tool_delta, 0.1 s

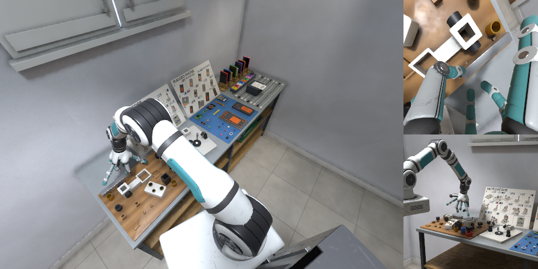R -422 811 459, -17 97 -19, -73 1 68, 44, tips 0 -30 146, 112 -37 129, 18 24 146, -17 24 146, -110 -36 131. Base. Camera 904, 0 75 66, 100 0 0

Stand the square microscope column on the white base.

R505503510501501496501t500500500i500500500m499499500r500500500l497499497 B500500500
